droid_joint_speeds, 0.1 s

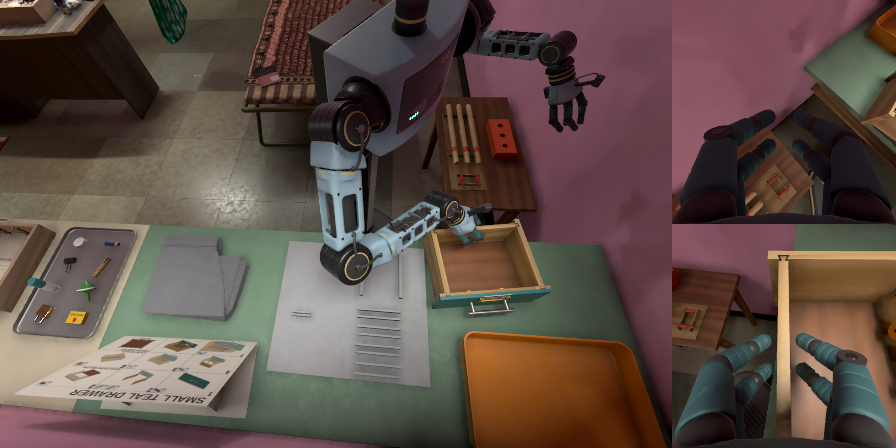R joints 30 36 -83 114 8 -51 134, 371 17 98, 45 45 -77, 71 -71 0, 25, tips 18 -20 131, 19 20 132, -19 21 131, -19 -20 131. L joints -36 40 36 133 52 -67 92, 409 400 260, 64 -6 -76, -9 -100 0, 17, tips 19 17 131, 19 -17 131, -19 -17 131, -19 17 131. Torso joints 822. Base. Camera 368 -546 947, -35 32 -88, 75 66 -6

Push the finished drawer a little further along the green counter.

[0.00, 0.00, 0.00, 0.00, 0.00, 0.00, 0.00, 0.87, 0.000, 0.013, 0.000, 0.000, -0.015, 0.000, 0.000, -0.012, 0.000, 0.000, 0.015, 0.000, 0.00, 0.00, 0.00, 0.00, 0.00, 0.00, 0.00, 0.85, 0.000, 0.000, 0.000, 0.000, 0.000, 0.000, 0.000, 0.000, 0.000, 0.000, 0.000, 0.000, 0.000, 0.000, 0.000, 0.00]
